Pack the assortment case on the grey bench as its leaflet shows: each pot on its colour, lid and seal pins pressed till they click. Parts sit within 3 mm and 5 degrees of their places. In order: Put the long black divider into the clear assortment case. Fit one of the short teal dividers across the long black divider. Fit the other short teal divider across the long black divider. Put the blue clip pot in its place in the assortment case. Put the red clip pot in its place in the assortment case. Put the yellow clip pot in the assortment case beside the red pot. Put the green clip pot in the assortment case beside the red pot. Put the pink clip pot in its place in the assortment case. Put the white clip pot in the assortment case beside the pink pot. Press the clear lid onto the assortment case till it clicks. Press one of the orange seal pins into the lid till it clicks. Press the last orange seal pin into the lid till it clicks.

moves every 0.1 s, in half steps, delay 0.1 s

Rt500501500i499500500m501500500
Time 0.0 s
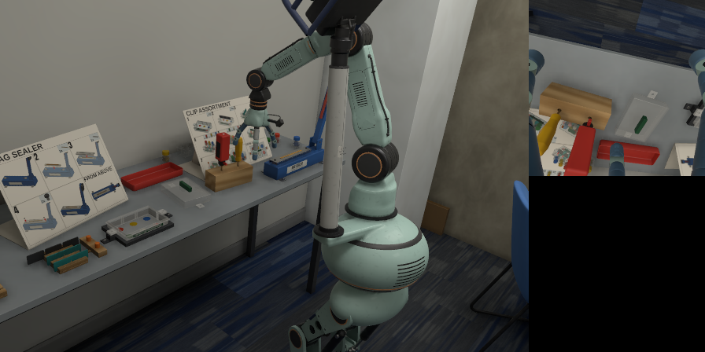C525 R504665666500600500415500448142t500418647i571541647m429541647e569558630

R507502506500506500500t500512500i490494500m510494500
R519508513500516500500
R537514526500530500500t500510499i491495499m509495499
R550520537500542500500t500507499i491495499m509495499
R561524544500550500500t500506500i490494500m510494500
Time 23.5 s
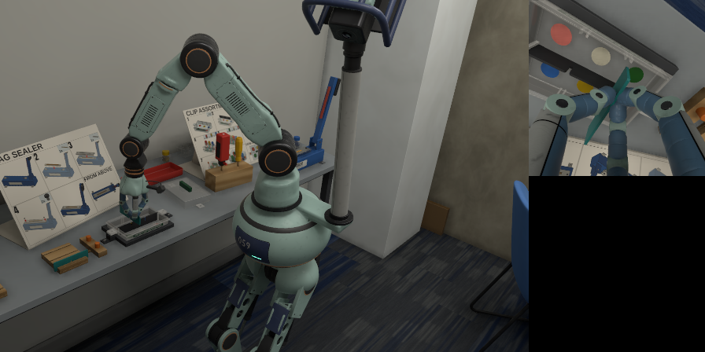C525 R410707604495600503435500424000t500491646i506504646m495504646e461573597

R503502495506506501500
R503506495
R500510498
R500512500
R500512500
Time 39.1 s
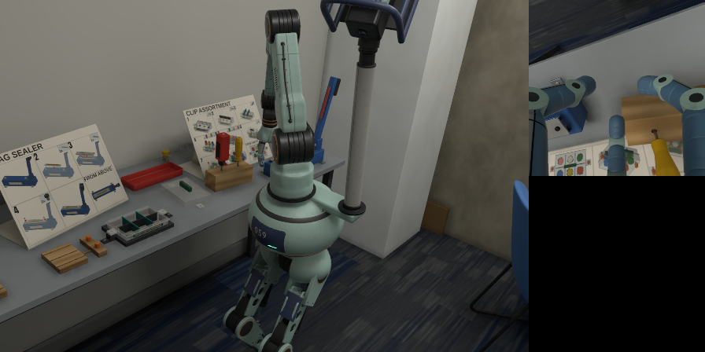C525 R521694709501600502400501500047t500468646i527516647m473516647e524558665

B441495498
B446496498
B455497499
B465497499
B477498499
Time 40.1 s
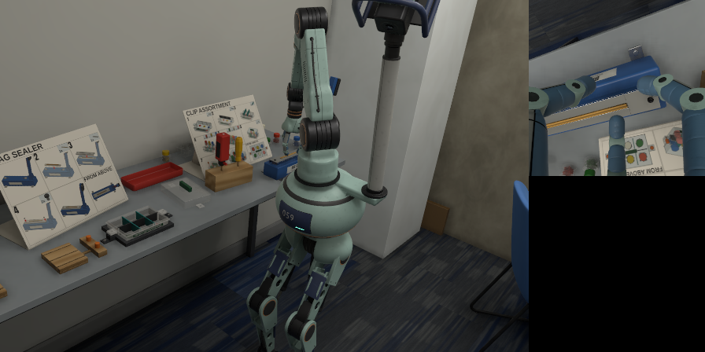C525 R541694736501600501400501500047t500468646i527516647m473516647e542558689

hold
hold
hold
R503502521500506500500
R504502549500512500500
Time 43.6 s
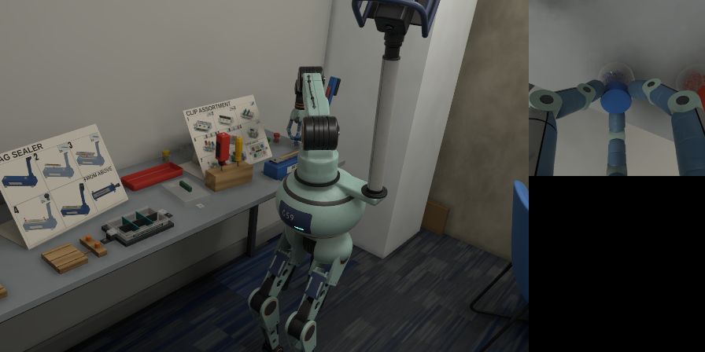C525 R555713830500600501425499567027t500478647i518511647m482511647e554620748

Rt500516492i478487487m521487488
Ri479488488
Rm519489489
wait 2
R499488498
R496474493500498500500
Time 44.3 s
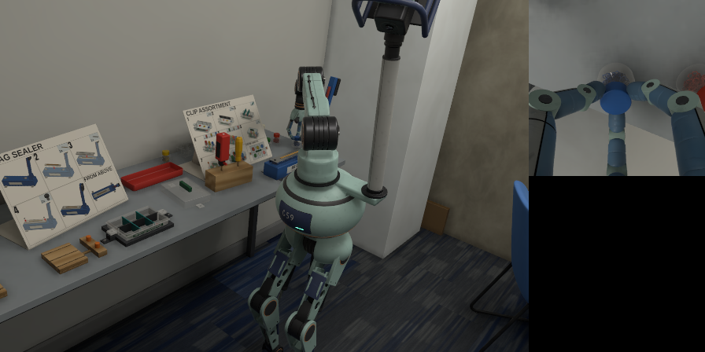C525 R555713830500600501425499567025t500479646i517510646m483510646e554619748

R482468475500494500500
R468468455500488500500
R451460432500484498500
R439454413499480498500
R431454404498478500500
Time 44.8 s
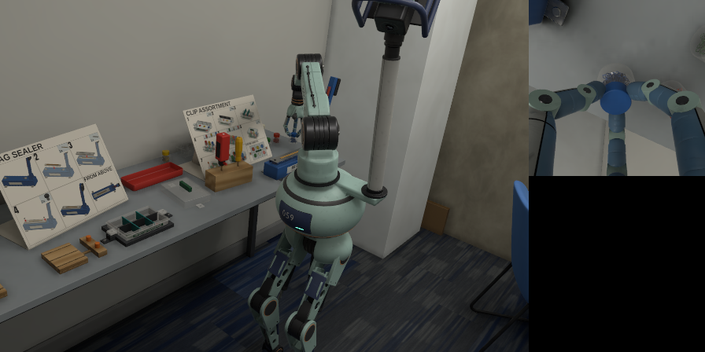C525 R546703818500600501419499559025t500479646i517510646m483510646e547598738

R425456405498476501500
R421458406498476500500
R416458407498476500500
R413462410498476500500
R411464412498476501500
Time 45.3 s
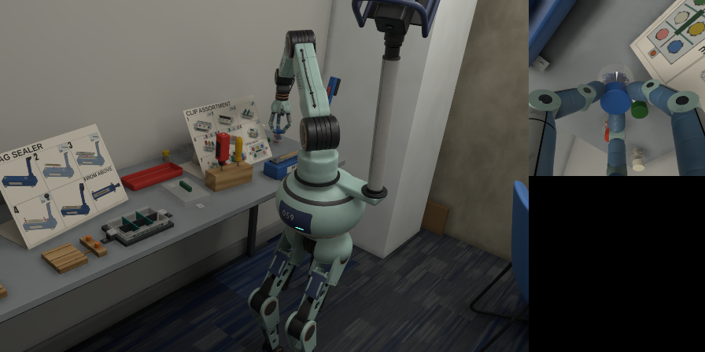C525 R525692792500600502408500539024t500479646i517510646m483510646e535578719

R410466414498476501500
R408468415498478500500
R406472415498478500500
R406474415498478501500
R404476416498480501500
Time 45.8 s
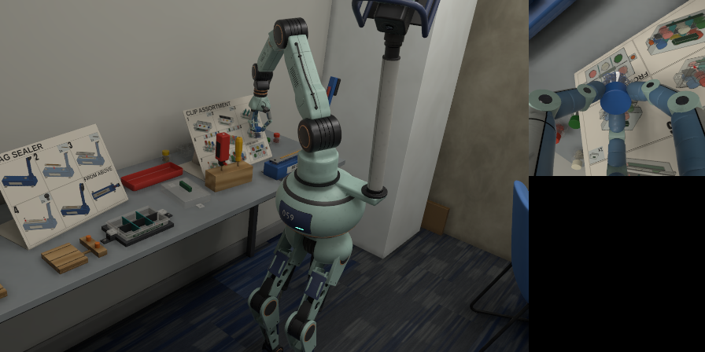C525 R500684768501600502402500518024t500479646i517510646m483510646e525568701

R403480418498482501500
R402484416498482500500
R400486415498484500500
R402488416498486501500
R402492414500488502500
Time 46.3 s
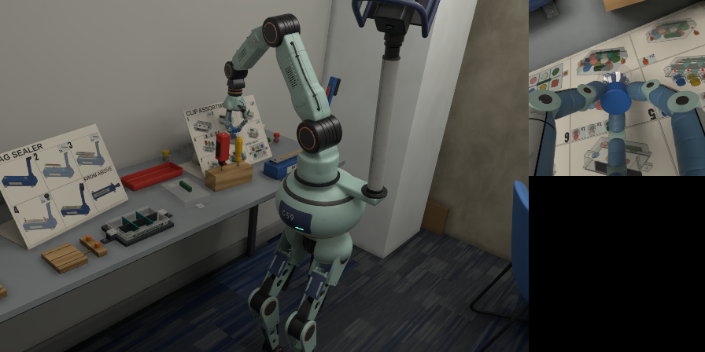C525 R474679745501600501400501502024t500479646i517510646m483510646e516566687

R405496410500492502500
R410500405
R418504401498502501500
R421508398498506501500
R426512393500512502500
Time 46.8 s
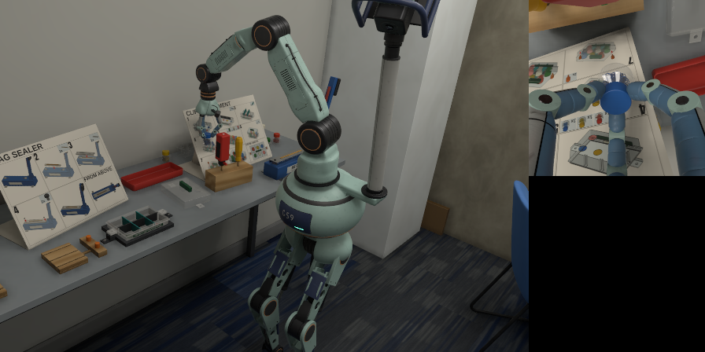C525 R450679719501600501400501498025t500479646i517510646m483510646e507568675

R430516392500516502500
R436520387498520501500
R442522386498522501500
R446522385500526502500
R449524382500528502500
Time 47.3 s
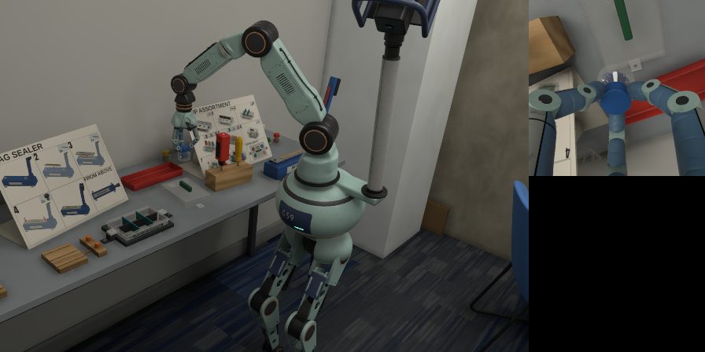C525 R433684688500600501401500516025t500479646i517510646m483510646e499572662

R453526383498530501500
R455526382498532501500
R460526379498534500500
R465526378500534500500
R468528381500534502500
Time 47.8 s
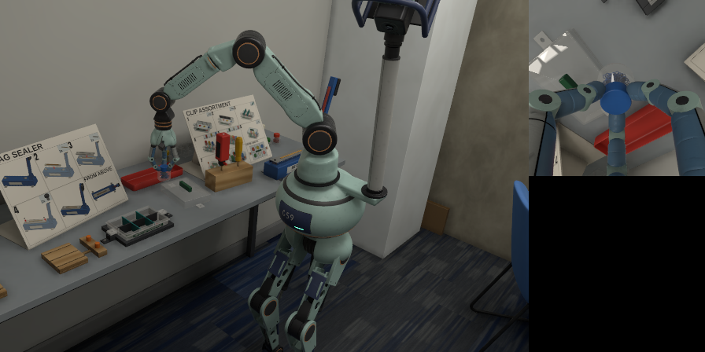C525 R421690655501600501410500544024t500479646i517510646m483510646e491579649

R470528387498534501500
R477524410498528501500
R484522432500522502500
R491522463500512502500
R495522486
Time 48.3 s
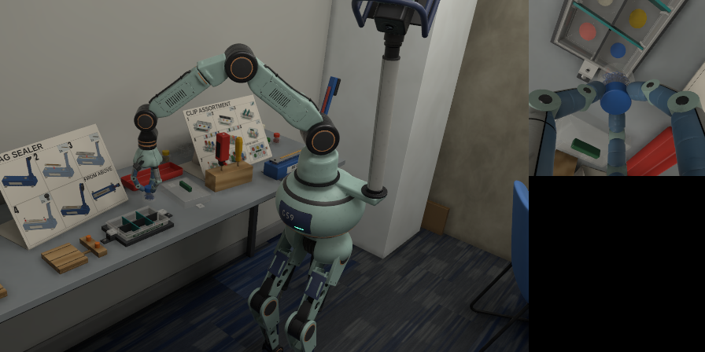C525 R415697630500600501425499566024t500479646i517510646m483510646e486587639

R499514498
hold
R500500500
hold
R500502500498502500500
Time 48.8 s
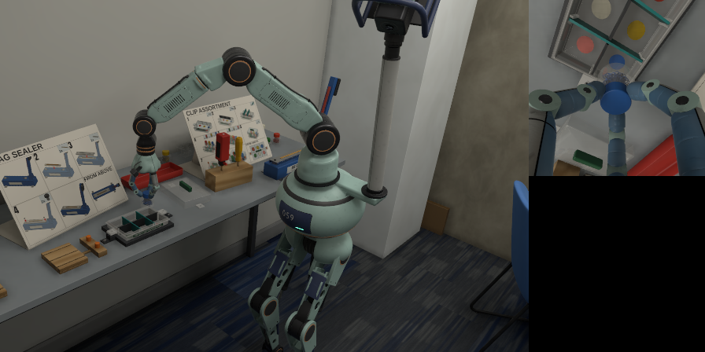C525 R415700629500600501425499566024t500479646i517510646m483510646e486588638

R499510498498502501500
R497520495497500503500
R499532496
R500540498
R500540500
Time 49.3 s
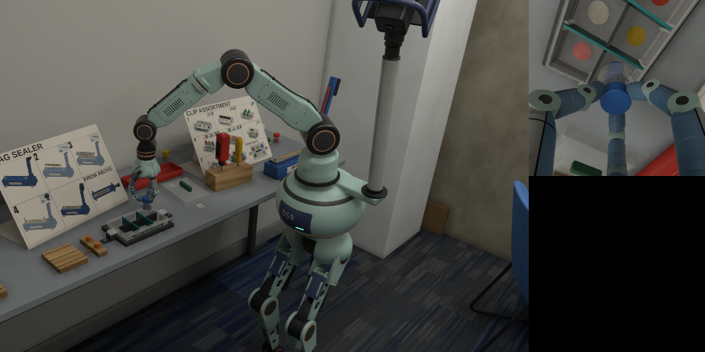C525 R414706628499600499425500566024t500479646i517510646m483510646e483591638

R500532500
R500526500
R500520500
R500510500
hold
